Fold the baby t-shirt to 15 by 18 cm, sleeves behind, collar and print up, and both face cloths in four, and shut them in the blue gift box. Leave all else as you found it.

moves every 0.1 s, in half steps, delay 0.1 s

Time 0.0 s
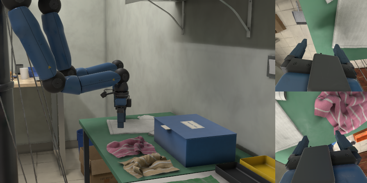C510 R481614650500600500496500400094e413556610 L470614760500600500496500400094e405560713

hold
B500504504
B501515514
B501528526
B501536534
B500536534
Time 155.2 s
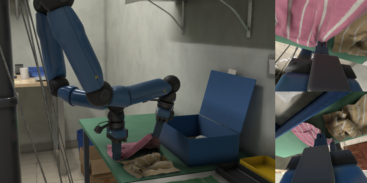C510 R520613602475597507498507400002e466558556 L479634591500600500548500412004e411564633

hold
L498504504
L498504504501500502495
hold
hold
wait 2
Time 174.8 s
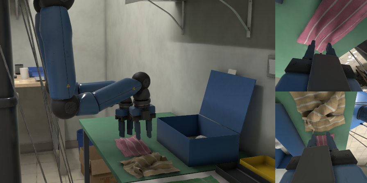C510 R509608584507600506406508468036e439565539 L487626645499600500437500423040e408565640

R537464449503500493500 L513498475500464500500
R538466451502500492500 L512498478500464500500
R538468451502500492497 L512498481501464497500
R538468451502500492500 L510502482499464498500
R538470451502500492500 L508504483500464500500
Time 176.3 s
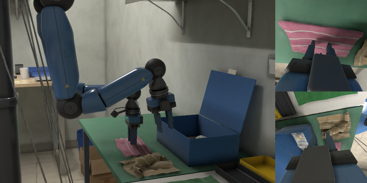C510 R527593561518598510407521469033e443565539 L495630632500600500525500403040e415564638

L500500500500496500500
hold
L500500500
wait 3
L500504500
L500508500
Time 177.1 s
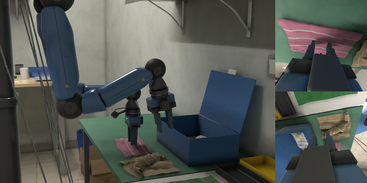C510 R527593561518598510407521469033e443565539 L495630632500600500527500404040e415564638

L500512500
L497514499
L497512499
L500510500
L500506500
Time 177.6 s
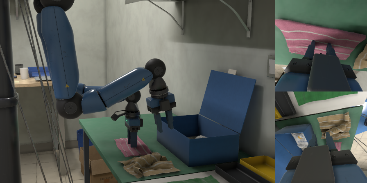C510 R527593561518598510407521469033e443565539 L494634631500600500527500404040e416564638

hold
L500502500500500500496
hold
hold
hold
hold
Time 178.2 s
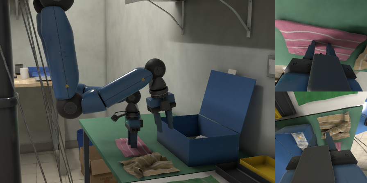C510 R527593561518598510407521469033e443565539 L495634631500600500527500404036e416564638

L498502501500500500497
hold
hold
L498502501500500500497
hold
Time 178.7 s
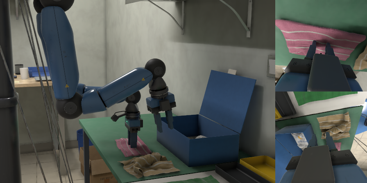C510 R527593561518598510407521469033e443565539 L495634631500600500527500404031e416564638

hold
L499502498500500500497
hold
hold
L498502501500500500496
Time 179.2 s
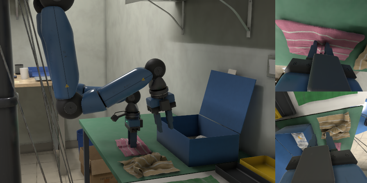C510 R527593561518598510407521469033e443565539 L495634631500600500527500404028e415564638

hold
hold
L500502500499500503496
hold
L498502501500500500500
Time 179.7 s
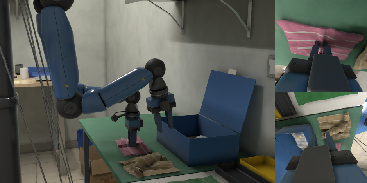C510 R527593561518598510407521469033e443565539 L495634631500600500527500404020e416564638

hold
L500502500500500500496
hold
hold
hold
L498502501500500500496
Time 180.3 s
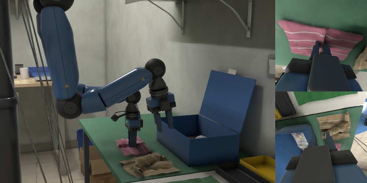C510 R527593561518598510407521469033e443565539 L495634631500600500527500404016e416564638

hold
hold
hold
L499502498500500500497
L499502498500500500497
L498502501500500500497
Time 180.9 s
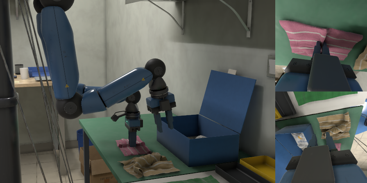C510 R527593561518598510407521469033e443565539 L495634631500600500527500404009e416564638

hold
hold
hold
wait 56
L500496500
L500490500
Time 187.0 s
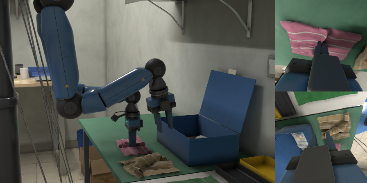C510 R527593561518598510407521469033e443565539 L495634631500600500527500404005e415564638

L500480500
L498468501
L500460500
L500458500
L502458499
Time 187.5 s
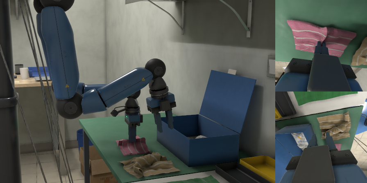C510 R527593561518598510407521469033e443565539 L494626632500600500527500404005e415564638

L502458499
L503458501500494500500
L503458501501490497500
L504458502501488497500
L506460501501488497500
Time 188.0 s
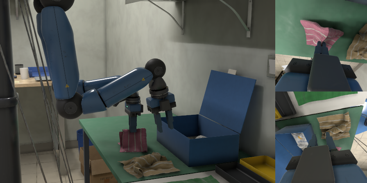C510 R527593561518598510407521469033e443565539 L495614632502600500531500405005e415564638

L508458502501488497500
L508458502501486497500
L508462502501488497500
L507468500501490497500
L504476500502492499500
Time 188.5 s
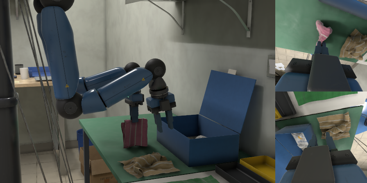C510 R527593561518598510407521469033e443565539 L497603632504600501542499409005e418564638

L503484501
L503492501500498500500
hold
hold
hold
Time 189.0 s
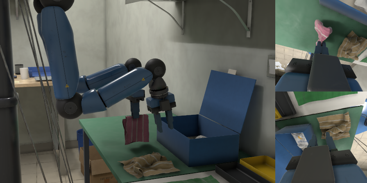C510 R527593561518598510407521469033e443565539 L498600632505600502545500411005e419563638

hold
hold
L497502499
hold
hold
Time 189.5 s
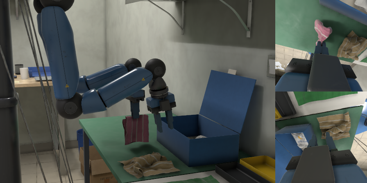C510 R527593561518598510407521469033e443565539 L498601632505600502545500411005e418564638

hold
hold
hold
hold
hold
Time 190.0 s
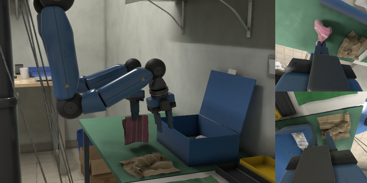C510 R527593561518598510407521469033e443565539 L498601632505600502545500411005e418564638

hold
hold
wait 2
L501496506
L501490516501502497500
L503480531
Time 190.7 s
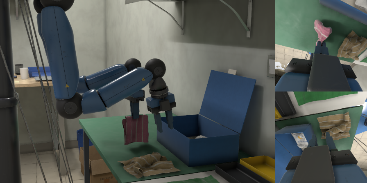C510 R527593561518598510407521469033e443565539 L498600633505600502545499411005e418564638

L506474543502504496500
L510468555503504493500
L512464561503504493500
L517464562503506493500
L519466561503506493500
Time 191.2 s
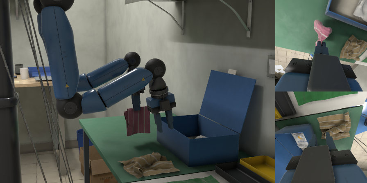C510 R527593561518598510407521469033e443565539 L500592647510599503542499409005e421563641

L521468557503504493500
L523470552504504495500
L524472551505504497500
L527476547504504500500
L535478545505504504500
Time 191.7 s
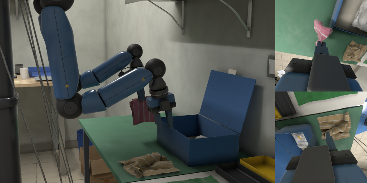C510 R527593561518598510407521469033e443565539 L507584662515599506537500407005e429561645

L541478543506502506500
L550480542504502507500
L556480538504502507500
L563482534504502507500
L567484532506502506500
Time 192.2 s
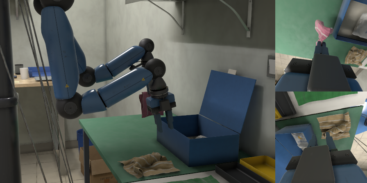C510 R527593561518598510407521469033e443565539 L520578674509599509535506406005e446552651

L562486528505502504500
L552490520503502505500
L536492513
L520494506
L509498504502500499500
